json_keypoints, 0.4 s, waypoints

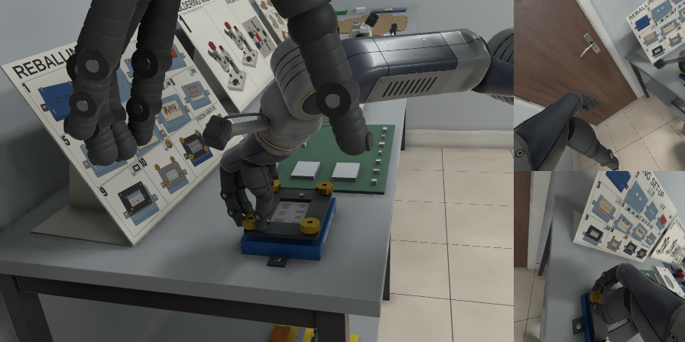R 484 -49 49, 0 -1 -100, 81 -59 0, 14, tips 13 31 124, 25 60 125, 5 59 124, -11 43 56, -22 42 51. L 362 289 303, 0 0 -100, -100 0 0, 96, tips 15 12 123, 21 -106 124, 4 -106 125, -13 -107 122, -28 -104 102. Base. Camera 272 521 390, 30 -86 -41, -95 -29 -9
{"right": {"points": [483.7, -47.9, 168.8, 470.2, -38.9, 48.7, 497.3, -58.7, 48.8], "thumb": [13.0, 31.1, 123.6], "index": [24.6, 60.4, 125.1], "middle": [5.4, 59.0, 124.2], "ring": [-10.5, 42.7, 55.9], "little": [-22.0, 41.6, 50.9]}, "left": {"points": [361.8, 289.1, 422.9, 303.6, 289.3, 303.0, 419.6, 289.4, 302.8], "thumb": [15.0, 12.0, 123.1], "index": [21.1, -105.7, 124.2], "middle": [4.0, -106.2, 125.3], "ring": [-12.5, -106.9, 121.5], "little": [-28.1, -104.4, 102.2]}, "base": [0.0, 0.0, 0.000]}

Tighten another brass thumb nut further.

{"right": {"points": [485.4, -46.8, 169.0, 477.6, -41.2, 49.0, 492.8, -54.2, 49.1], "thumb": [22.8, 70.7, 103.2], "index": [19.6, 39.1, 115.8], "middle": [5.5, 43.2, 115.3], "ring": [-10.3, 42.8, 55.8], "little": [-21.6, 41.6, 50.9]}, "left": {"points": [362.8, 289.7, 422.3, 304.5, 290.0, 302.4, 420.5, 290.0, 302.1]}}
